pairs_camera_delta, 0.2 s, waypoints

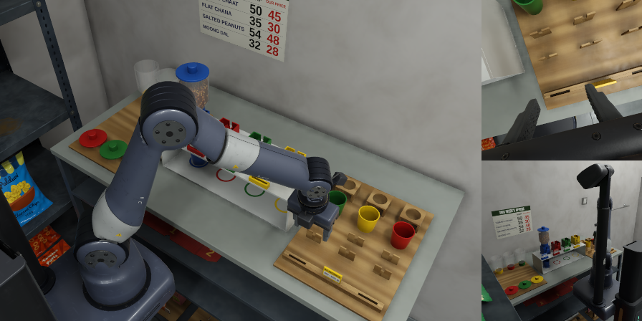R 176 168 1132, 11 60 80, 82 40 -41, 68. Base. Camera 1053, 1 -72 -69

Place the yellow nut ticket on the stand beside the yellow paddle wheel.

position x=+33 y=+42 z=-7 rotation rx=-0.2 ry=+0.3 rz=-0.1 | base forward=+0 left=+0 turn_left=+0.0
